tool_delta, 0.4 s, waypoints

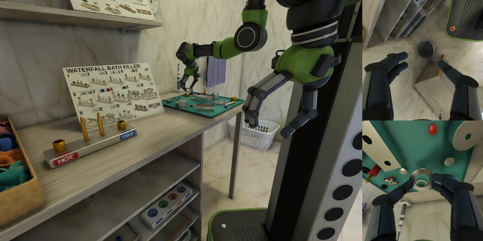R 39 202 1089, -17 94 31, -82 5 -58, 36, tips 0 -27 144, 12 26 146, -12 26 146. L 168 132 307, -38 93 -1, 93 38 4, 60, tips 0 39 145, 12 -38 146, -12 -38 146. Base. Camera 314, -1 36 93, 100 2 0

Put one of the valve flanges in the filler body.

R500498500500500500485t500514496i500488497m500488497 L501501499500500500501t500500500i500499500m500499500 B528533433
